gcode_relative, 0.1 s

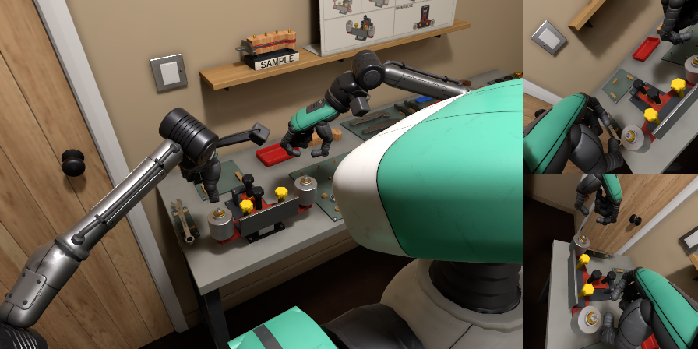R 470 -83 202, 1 1 -100, 58 81 1, 10, tips 17 29 106, 18 65 108, 6 43 75, -9 40 66, -21 39 59. L 467 138 201, 0 0 -100, -96 27 0, 10, tips 17 -29 107, 17 -65 108, 6 -43 74, -10 -40 67, -21 -39 60. Base. Camera -24 263 627, 71 -34 -62, -46 -88 -5

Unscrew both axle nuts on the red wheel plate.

T1 G91 G1 X0.1 Y-0.4 Z-3.0 A0.2 B-0.3 C-5.4 S10.3
T2 G91 G1 X0.6 Y-0.6 Z-2.7 A0.0 B-0.2 C-7.6 S10.2
